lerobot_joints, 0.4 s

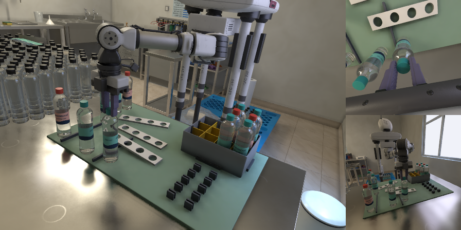R joints -38 104 92 72 -104 -92 -34, 854 17 198, 0 0 -100, -1 100 0, 25. Torso joints 616. Base. Camera 1297 517 513, -77 -47 -43, -56 82 11
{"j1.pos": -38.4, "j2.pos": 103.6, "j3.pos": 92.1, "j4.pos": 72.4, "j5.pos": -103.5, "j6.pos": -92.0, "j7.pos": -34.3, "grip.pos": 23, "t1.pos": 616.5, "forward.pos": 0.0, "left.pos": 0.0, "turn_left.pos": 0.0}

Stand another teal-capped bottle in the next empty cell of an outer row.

{"j1.pos": -40.7, "j2.pos": 107.0, "j3.pos": 88.7, "j4.pos": 73.0, "j5.pos": -105.9, "j6.pos": -95.8, "j7.pos": -33.6, "grip.pos": 0, "t1.pos": 617.0, "forward.pos": 0.0, "left.pos": 0.1, "turn_left.pos": 0.0}
